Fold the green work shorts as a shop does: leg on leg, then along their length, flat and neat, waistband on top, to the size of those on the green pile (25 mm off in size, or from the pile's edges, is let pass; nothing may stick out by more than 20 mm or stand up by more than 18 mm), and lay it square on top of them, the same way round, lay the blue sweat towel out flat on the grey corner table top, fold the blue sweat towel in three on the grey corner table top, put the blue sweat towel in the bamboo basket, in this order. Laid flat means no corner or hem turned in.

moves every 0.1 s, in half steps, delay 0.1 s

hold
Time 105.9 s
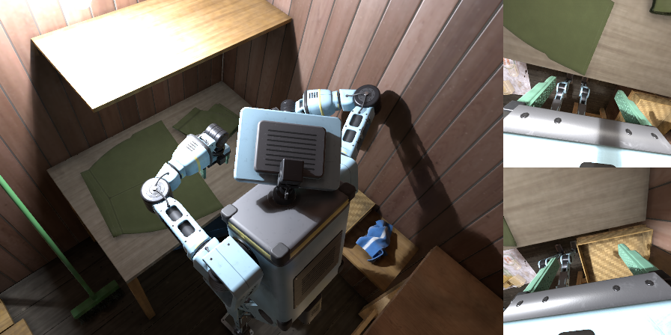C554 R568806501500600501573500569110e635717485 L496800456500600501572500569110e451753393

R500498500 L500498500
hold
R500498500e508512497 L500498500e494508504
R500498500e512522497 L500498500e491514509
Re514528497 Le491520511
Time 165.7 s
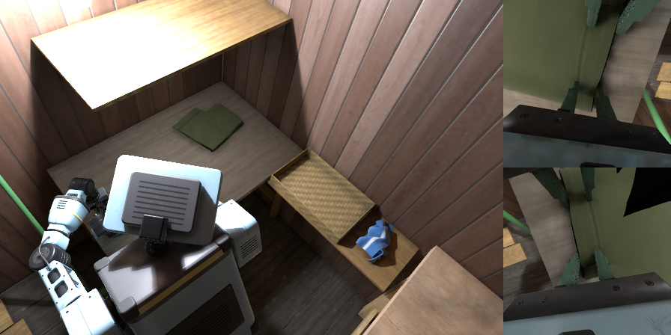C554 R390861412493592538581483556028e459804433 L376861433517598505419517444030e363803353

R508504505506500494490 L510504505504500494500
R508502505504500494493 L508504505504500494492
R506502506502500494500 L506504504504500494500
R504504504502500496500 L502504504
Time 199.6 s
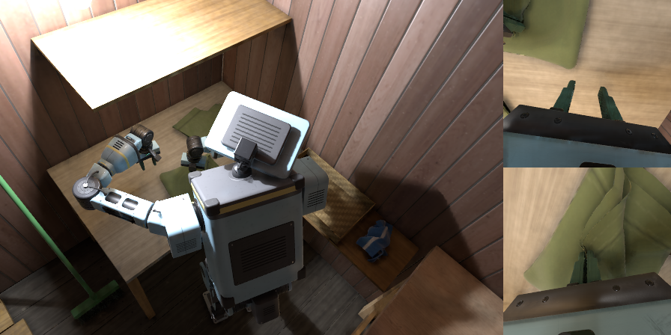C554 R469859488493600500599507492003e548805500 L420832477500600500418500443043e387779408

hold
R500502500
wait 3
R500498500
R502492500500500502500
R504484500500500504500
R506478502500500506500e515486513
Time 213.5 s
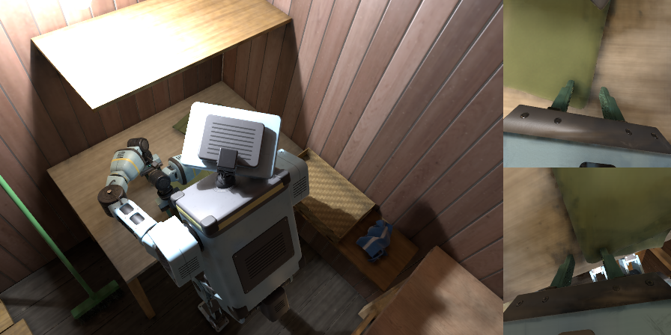C554 R459858429534590474581485556048e504810486 L429858473534590474418515444048e404797411

R506514504502500498500 L506514506
R502516500 L502516502
R500512500 L500512500
L500506500
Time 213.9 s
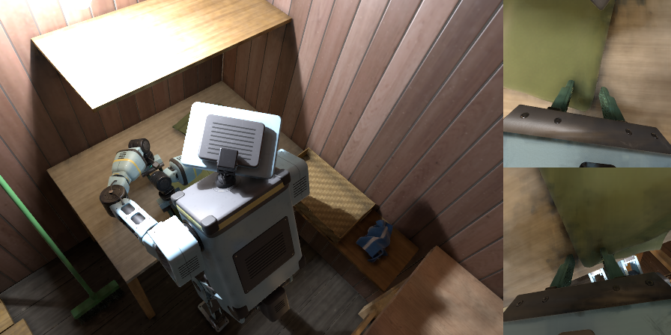C554 R460860430536590475581483556048e505810486 L430860473535590475419516444047e405798411

R500504502500500500493 L500506502502500500493
R502502504502500498500 L502506502502500498500
R504502504502500496486 L506506504502500496492
R506500504502500496500 L508506505504500496500
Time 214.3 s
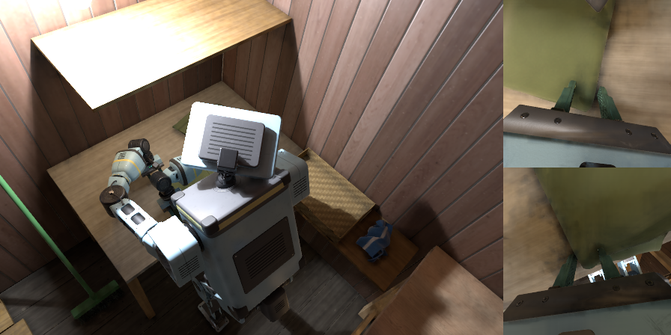C554 R461860431537590476581482556035e505811486 L431860474536590475419518444035e405799411

R506500504504500496490 L508504505506500494490
R506502506506500494490 L511504507505500492490
R506502506506500494494 L508504505504500494493
R508500505506500494500e494488498 L508504505506500494500
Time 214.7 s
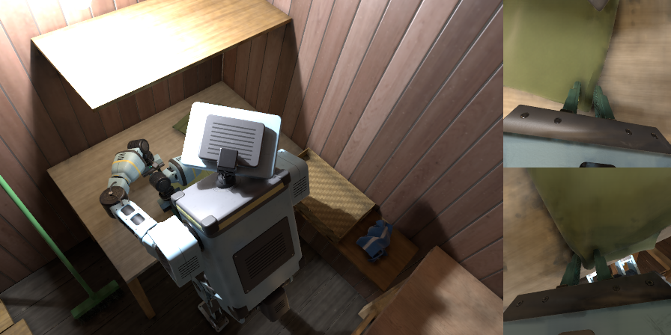C554 R462860432540589479580477555020e504810486 L432860475540589478420523445020e405800411

R508502505504500494490e492482501 L508504503505500492490
R506502504502500496500 L506502504504500496490
L502506502
R504504502 L502506502
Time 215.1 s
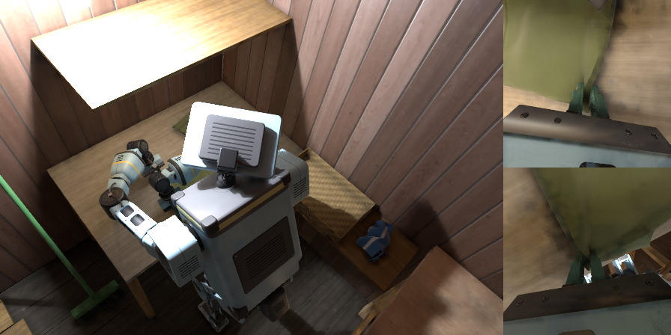C554 R463860432543588481579473555012e503807486 L433860476544588481420528446014e405800410

R504504502
L502504502500500500509
hold
R500500500 L500500500
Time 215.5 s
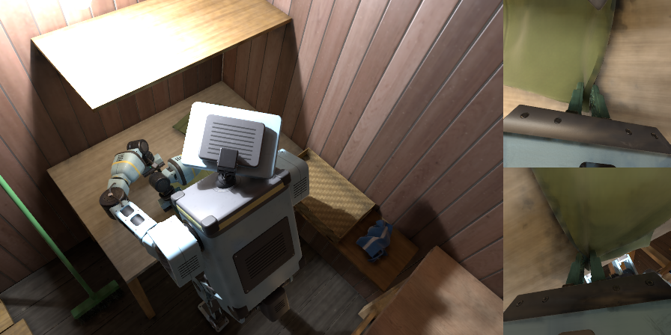C554 R463860432543588481579473555012e503807486 L434860476544588481420528446015e405800410

hold
hold
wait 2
R500504500500500500494 L500504500500500500490
R500504500500500500494
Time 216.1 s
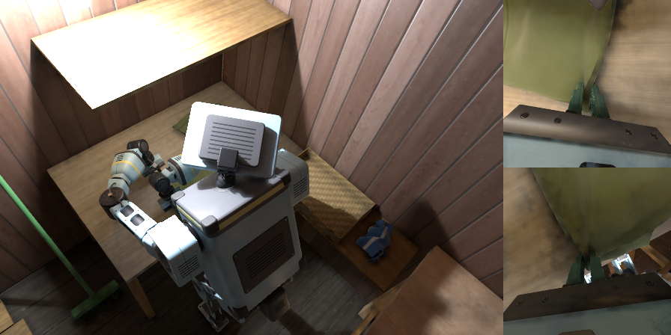C554 R463859433543588481579473554011e503807486 L434859476544588481421528446015e405800410

L498504502500500500493
L498506500500500502495
L498506500500500502495
L498506500500500500495
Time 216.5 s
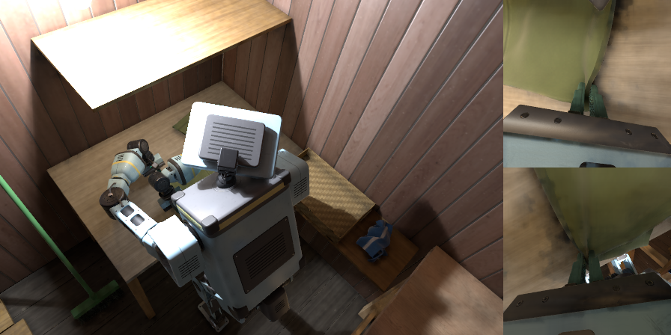C554 R463859433544588481579473555007e503807486 L434859476544588481421528446010e405800410

L498506500
hold
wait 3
R500502500 L498500500
R502494502e499484508 L498494500
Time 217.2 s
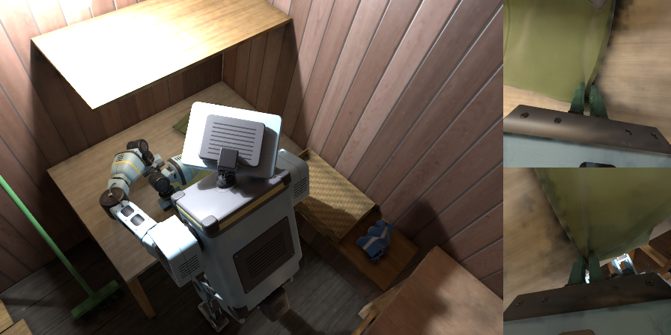C554 R463859433544588481579472555007e503807486 L434859476545587481421529446010e405801410

R504482502e497468514 L500482502498500502500
R504470502e499470514 L502470504
R506460504e501474514 L506458504
R508454505e501464516 L506454504
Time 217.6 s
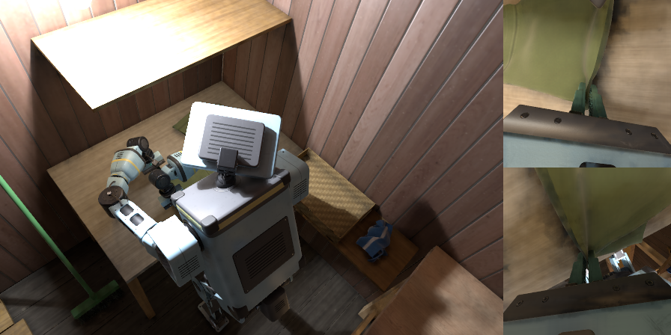C554 R464854433543588481579473554006e503802488 L434854476544588480421528446008e405799410

R510452505e501454518 L506452506
R511452507e503460516 L509452507
R513454507e505472514 L511452509
R513454507e507474514 L513452509
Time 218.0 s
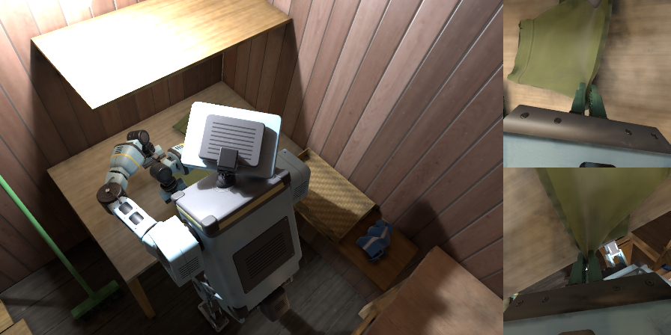C554 R466843435543588481579473554006e503794492 L436843478544588481421528446008e404794411

R515454509500500498500e507462516 L513454509
R515454511e507454516 L513454511
R513460509e507462514 L513460509
R513466507e509474511 L511466509
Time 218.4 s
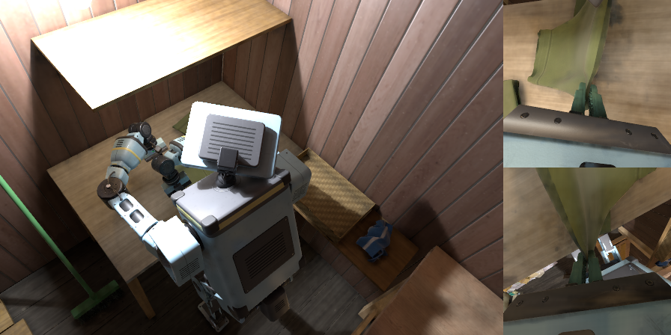C554 R469833437543588481579473554006e505785496 L439833480544588481420528446008e405789414

R508476505 L508476505
R504486504 L506484506
R502496502 L502494502
R502498500
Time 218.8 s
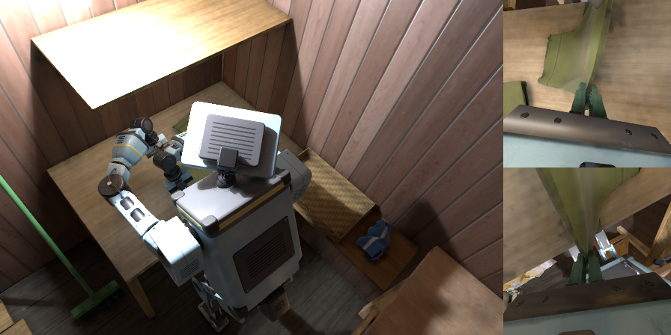C554 R470829438543588481579473554006e506781497 L441829481544588480421528446008e406786415

hold
hold
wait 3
R502492502 L500492502500498500500
R504480504500498498500 L502480504
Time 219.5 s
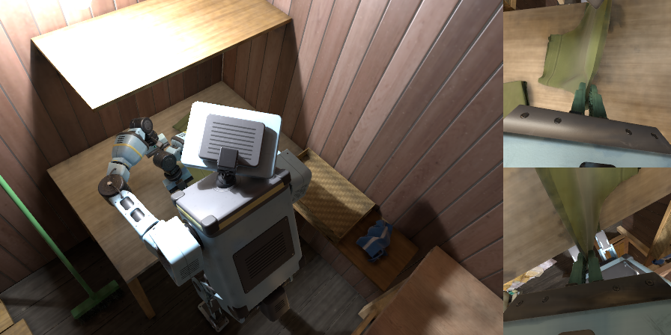C554 R471828438543588481579473554006e506781497 L441829481544588481421528446008e406786415

R507464508502496496500e500456500 L505462508502498498500
R511448509504496494500e502432500 L505446512504496496500
R513434513506494494500e504424498 L505432512506494494500
R513426519506494494500e506428496 L505426514505494492500
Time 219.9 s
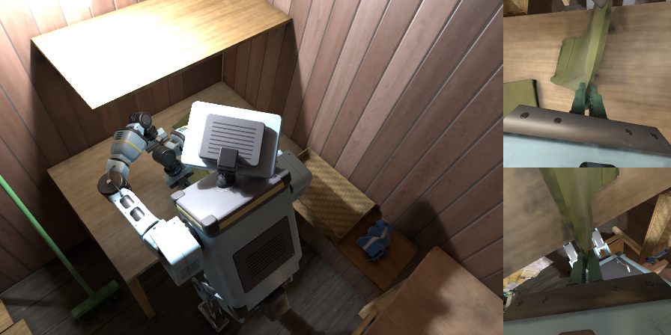C554 R472819440546587484577469556006e507773498 L442819483546587484423531444008e406782416

R516422523505492492500e511420491 L503422514505492492500e504484504
R516426525507492489500e513412485 L501422516507490491500e502464502
R516442529507486489500e511424481 L497440514507486491500e493462490
R514458533507480491500e511438481 L491456513507482491500
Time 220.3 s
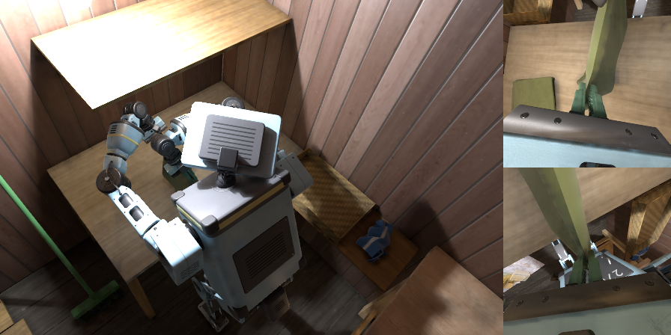C554 R475803446552585491571462559006e509755496 L443803486553585491429538441008e407776417

R511472535507478491500e507454481 L487472509508478493500
R506478534508476493500e505458480 L482478505508476495500
R504484534508474495500e505464482 L476484502508474495500
R503486538510474495500e505464480 L472486500508474493500
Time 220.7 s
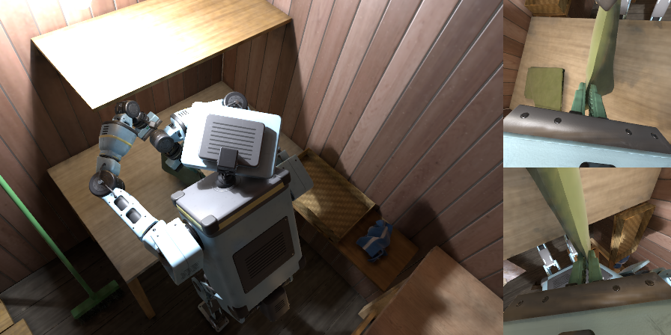C554 R478797453557582505558455568006e511743492 L439797488556582506442545432008e403774412

R499488538508474495500e504464478 L470486498508474493500
R497488540508474495500e507466479 L470486498508474495500
R497490540508474495500e507470481 L468490496506474496500
R495492540508474495500e505480488 L468490494506474496500
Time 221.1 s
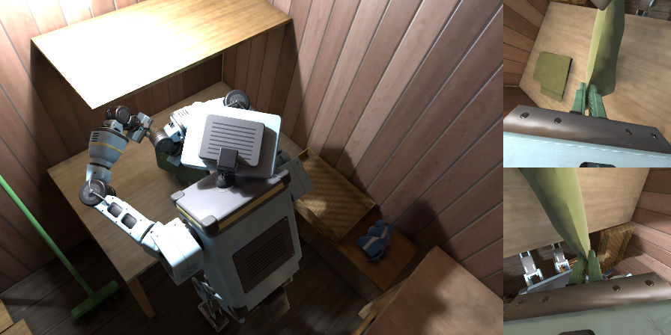C554 R478794462557579521542449575006e512736487 L433794487557579522458551425008e396775404

R493492541508474495500e505482488 L472492496508476495500
R493494543508474497500e505478484 L474492498508476495500
R491494543508474497500e507482489 L478494498508474495500
R491494541508474497500 L480494497508474497500
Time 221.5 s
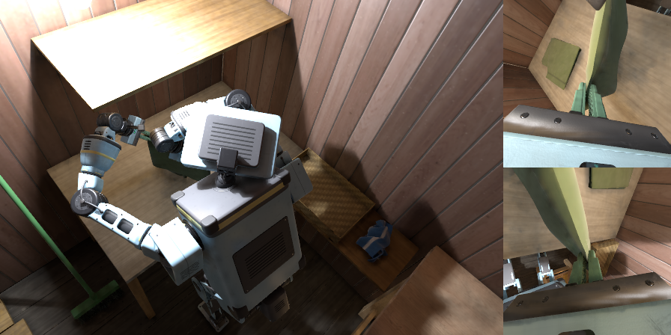C554 R476792471553576537525444579006e513731484 L426792487554576537475556421008e391776395

R489496541508474499500 L482496499506474500500
R489496543508474501500 L484496501506474500500
R487496545506474502500 L486496501506474500500
R485496545506474502500 L484496499508474501500
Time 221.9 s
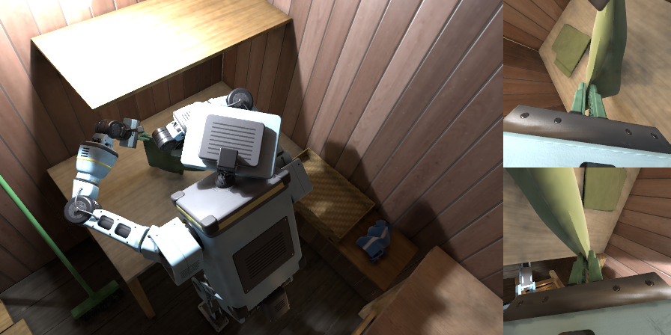C554 R474791481545574550509440579006e515730485 L422791487545574550491560421007e388777388

R485496547508474501500 L484494497508474501500
R483496547508474501500e515494509 L484496497506474502500
R481496547508474501500e517492507 L486496499506474502500
R481496547508474501500e517496511 L486496499508474499500e494490474
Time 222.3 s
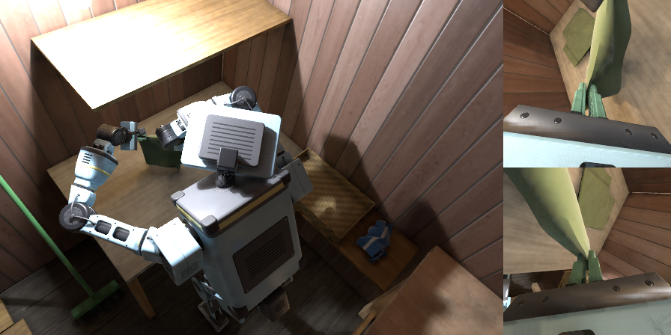C554 R470791491533571562494436577006e518729488 L419791486533571562506564424007e386777382

R479496548508474501500e517498513 L486496499508474499500
R477496548506474502500e517498513 L486494499508474501500
R475496546506474502500e517502515 L488498499506474502500
R475496544508474503500e518510521 L488496499506474502500
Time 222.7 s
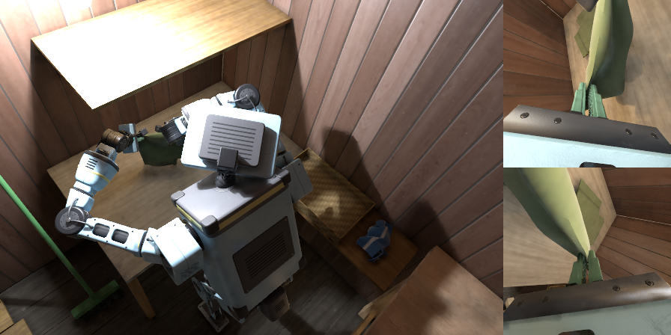C554 R465790502520568571480432571006e522729491 L416790486519567571520568430007e385775376

R473498544508474503500 L488498501506474502500
R469498544508472501500 L488498501508474501500
R469498542508474501500 L488496501508474501500
R467498536508474501500 L488496501506474502500
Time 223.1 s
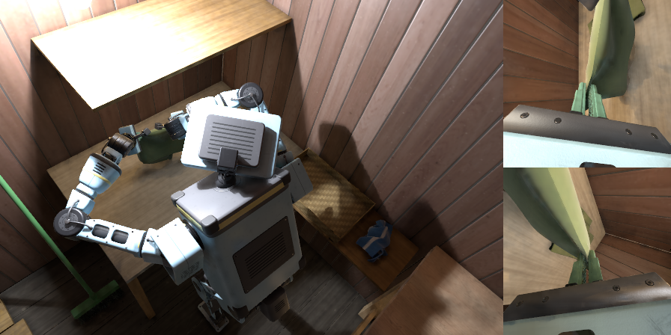C554 R459789512504564577468428561006e526731495 L413789486504564577532572439007e384774375

R464496535506474504500 L490496503506474502500
R462496535504472504500e518516523 L492498505506472504500
R462498535504472504500e518526529 L494498504504472504500
R462498535504474506500e516524525 L494498504502474504500
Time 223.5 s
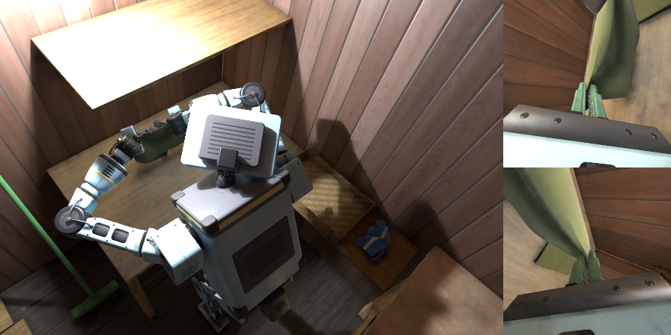C554 R451789520487561578458425551006e529734499 L411789487487560579542575450007e384774376

R462498535502474506500 L494498506502474504500
R460496533502472506500 L496498506502474504500
R460496535504474506500 L496498506502474504500
R460498535504474504500 L499498508504472506500
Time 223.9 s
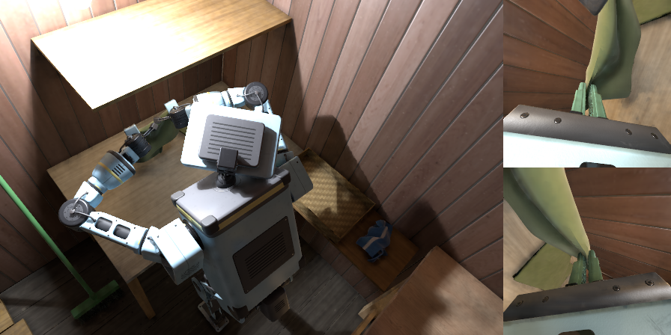C554 R443788528469558575451423540006e532738504 L410789488470558575549577460007e386773382

R460498535504472504500 L499498508504472506500
R458498533502472506500e511516513 L501498510502474504500
R458496535502474506500e507516512 L501498510502474504500
R458496535504474506500e505520512 L501498510504474504500
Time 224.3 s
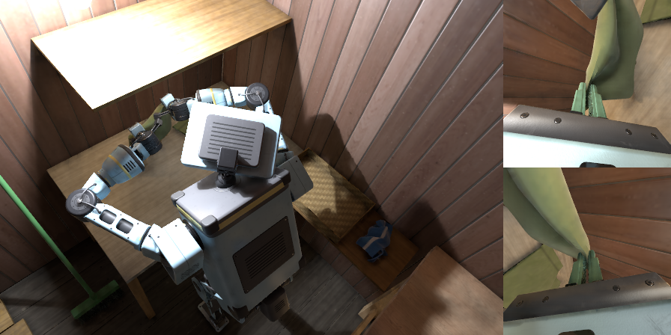C554 R434788535453556569446420528006e534742507 L410788491453556569553580472007e389772391

R462498531502476506500e503518510 L501498510502476504500
R468498526502480504500 L503498508502478504500
R477496518502484504500 L502496506502484504500
R487500509 L502500502500492502500
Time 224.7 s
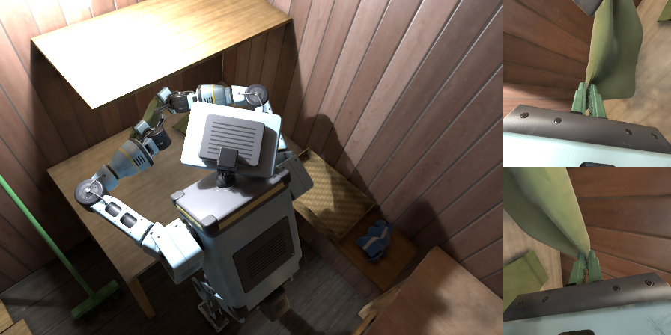C554 R426788542441553561445419517006e534746509 L410788493440553561555582483007e394770400

R494498504500496502500
hold
L500500500
hold
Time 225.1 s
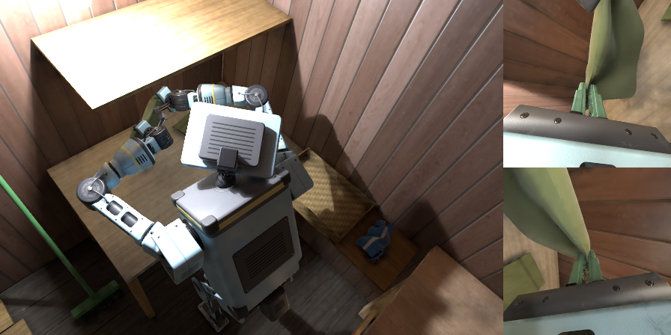C554 R425788543439553559445418516006e535747509 L411788493439553559555582484007e395770401

hold
hold
L500498500502498500500
hold
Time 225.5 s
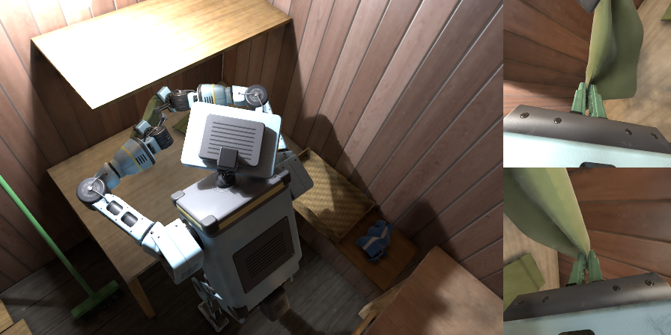C554 R425788543439553559445418516006e535747509 L410788493439553559555582484007e395770401

hold
hold
hold
hold
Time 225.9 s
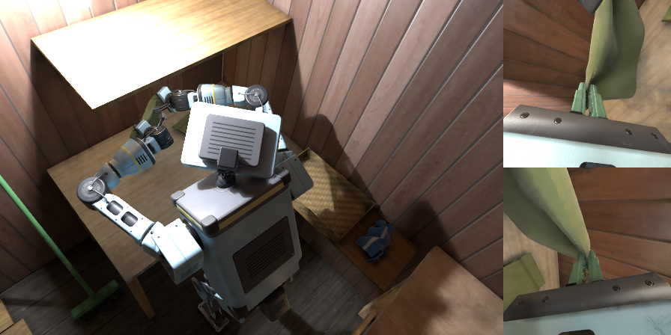C554 R425788543439553559445418516006e535747509 L410788493439552559555582485007e395770402

hold
hold
hold
hold
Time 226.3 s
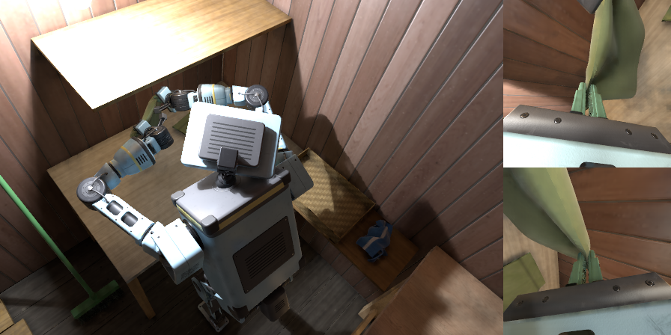C554 R425788543439553559445418516006e535747509 L410788493439552559555582485007e395770402

hold
hold
hold
hold
hold
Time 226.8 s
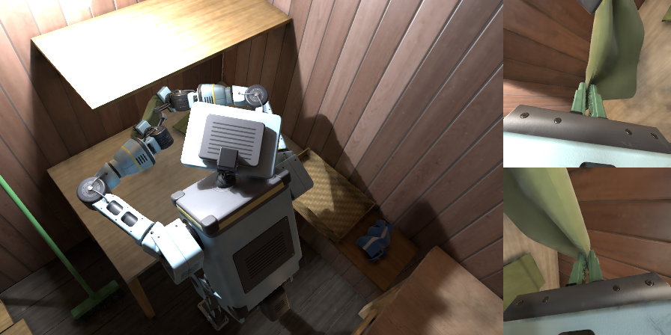C554 R425788543439553559445418516006e535747509 L410788493439552559555582485007e395770402

hold
hold
B502500495
B508501483
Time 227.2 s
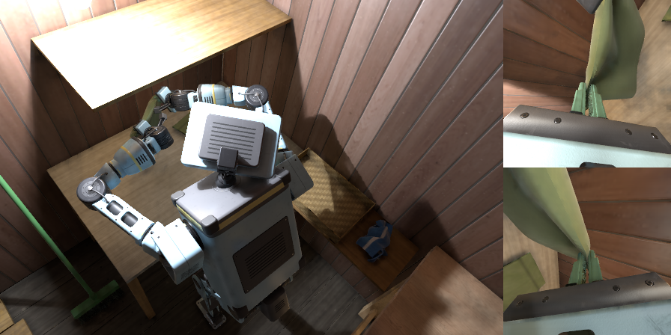C554 R425788543439553559445418516006e535747509 L411788493439552559555582485007e395770402

B515501467
B522502452
B528502441
B531501435
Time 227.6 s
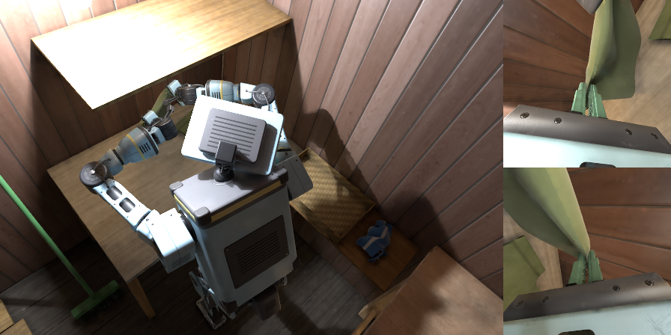C554 R439788559446553566447418522006e542747512 L419788511446552566553582479007e393770418

L500500500 B531501434
B529502437
B525502445
B519501457
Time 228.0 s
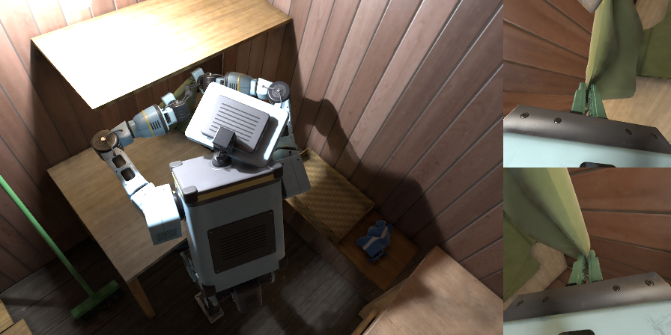C554 R466788584460553575452418532006e559747517 L437788540460553575548582468007e394770454

B513500471
B506500487
hold
hold
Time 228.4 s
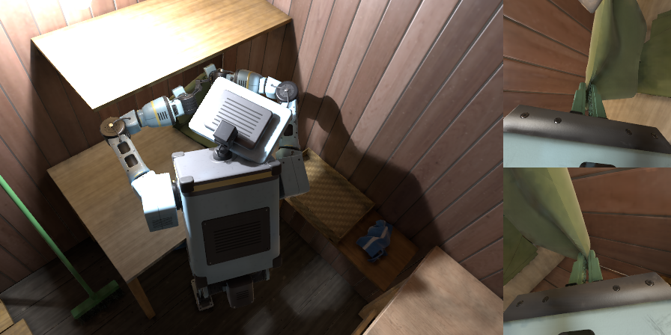C554 R478788591466553578455418536006e567747518 L446788550465553578546582465007e397770471

hold
hold
hold
hold
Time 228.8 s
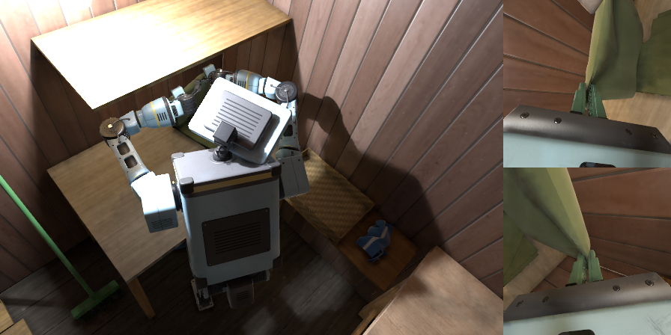C554 R478788590466553578455418535006e567747518 L446788549465552578546582465007e397770470

hold
hold
hold
hold
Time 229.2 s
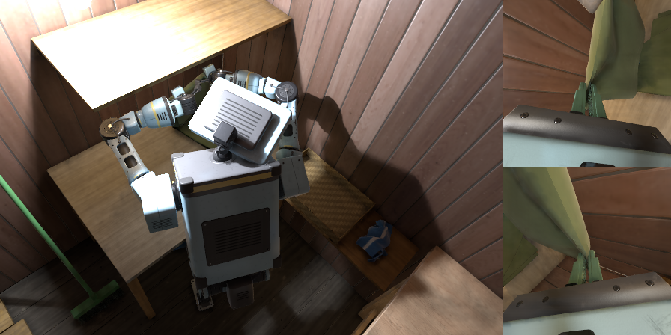C554 R478788590466553578455418535006e567747518 L446788549465552578546582465007e397770470

hold
hold
hold
hold
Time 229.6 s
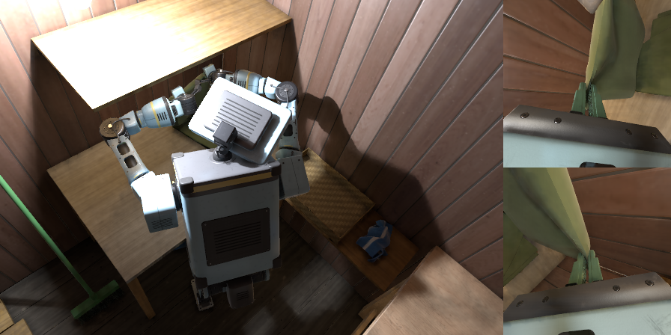C554 R478788590466553578455418535006e567747518 L446788549465552578546582465007e397770471

hold
hold
hold
hold
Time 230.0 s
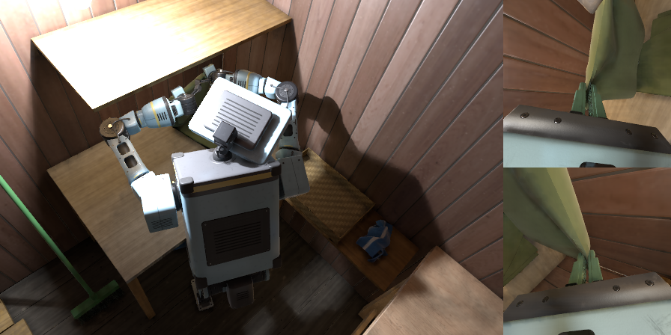C554 R478788590466553578455418535006e567747518 L446788549465552578546582465007e397770471

hold
hold
hold
hold
hold
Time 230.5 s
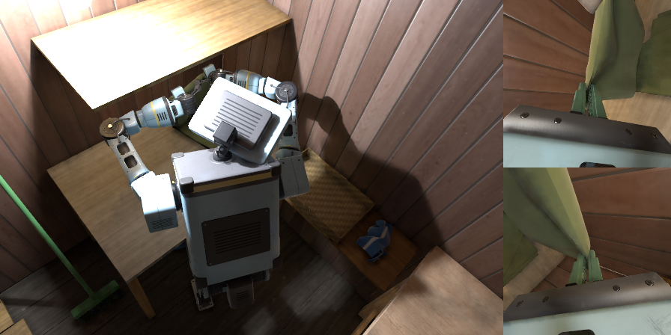C554 R478788590466553578455418535006e567747518 L446788549465552578546582465007e397770471

hold
hold
hold
R498500504 L498500502
R495500508 L497500508
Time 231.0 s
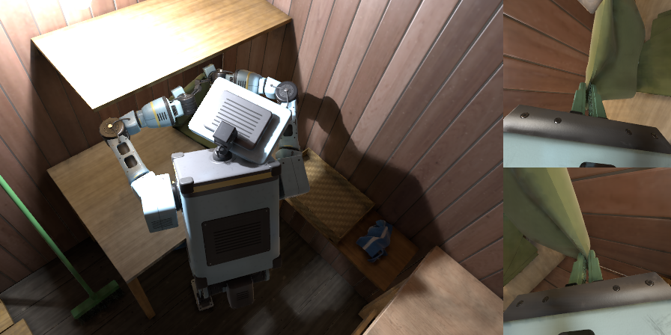C554 R478788590466553578455418535006e567747518 L446788549465552578546582465007e397770471

R489500517500498500500 L493500517500498500500
R486498527 L492500523
R484500533502498500500 L490500527500498500500
R480502535502498502500 L490502531
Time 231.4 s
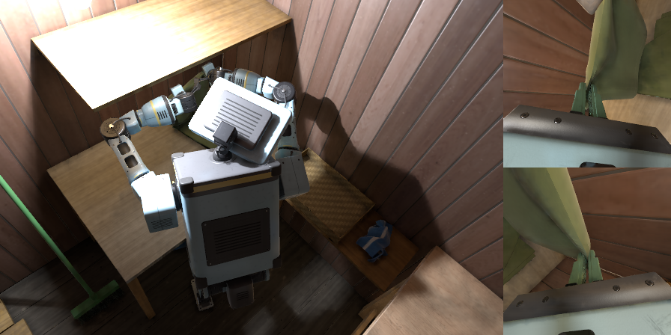C554 R476788594465553577454418535006e564749518 L444788553465553577546582466007e398770471

R481502537500496502500 L490502533502498500500
R483502539500496500500 L488504533502496502500
R483506537502496500500 L488506533500496502500
R481508537502496502500 L490508531500496500500
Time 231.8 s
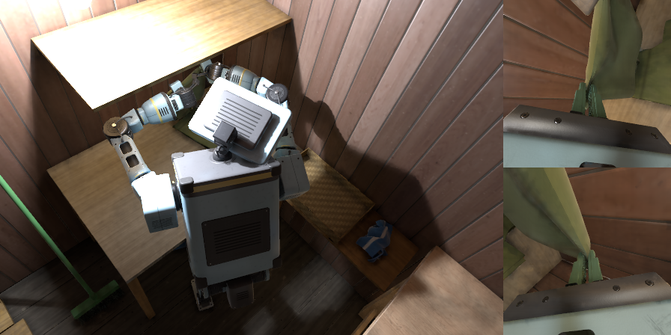C554 R472789603463553576453418534006e557753519 L442789560463552577547582467007e400771473

R483512537502496502500 L492512531500494500500
R486518533502494500500 L494518529500494500500
R494528523500494500500 L499528518502496500500e511510507
R503534510500496500500e494516504 L504536506502496498500e508512505
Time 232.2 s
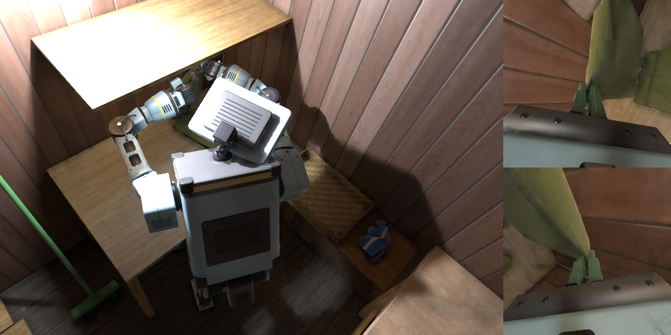C554 R468792610460552575452418532006e549760520 L440792567460553575548582468007e404773475

R506538500500498498500e506508502 L508540497500498498500
R510538493 L510538493
R513544489 L511542489
R515536491500500498500 L515536489500500498500
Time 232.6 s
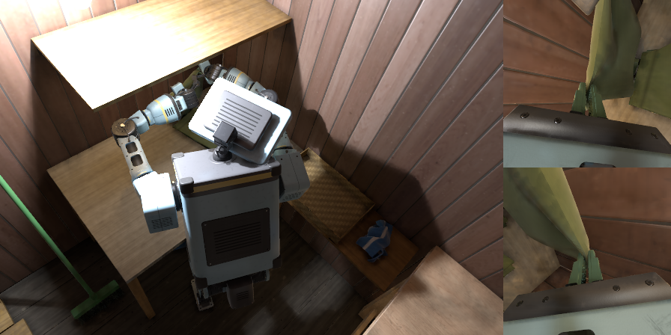C554 R469801611459553574451419531006e550763520 L441801567459553574549581469007e405777476

R519536489 L519536487
R523534484498500498500 L521534484498500498500
R527532484 L525532482
R527530482 L527530482e508508503
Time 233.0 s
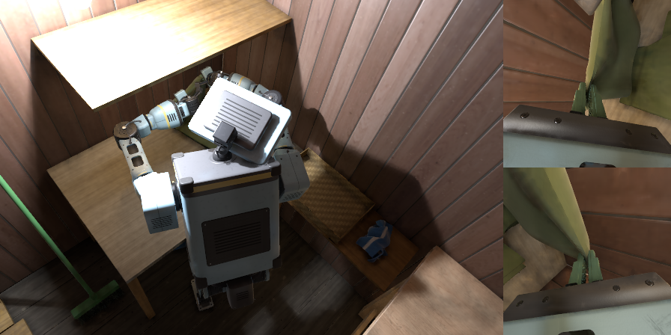C554 R473809608460554574450420532006e555765522 L445809564460554574550580468007e406782477

R527528480500500498500 L529528482500500498500
R529526482 L529524480
R531524482 L529524480
R529522480498500500500 L529522480498500498500
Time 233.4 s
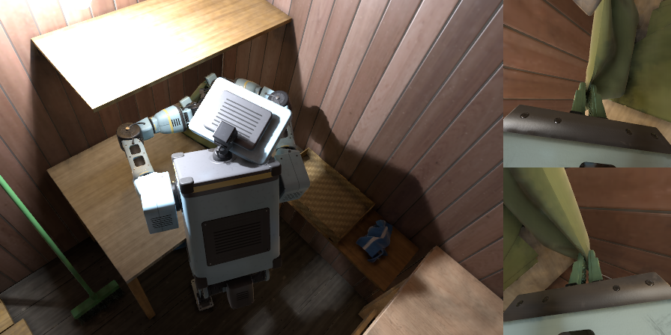C554 R479815604460555574449420532006e563766522 L451815560461555574551580468007e408784477

R527518482498500498500 L529518480
R525514484e524492498 L525514482
R519508489e520496499 L517510489
R510504493e512500499 L512506493
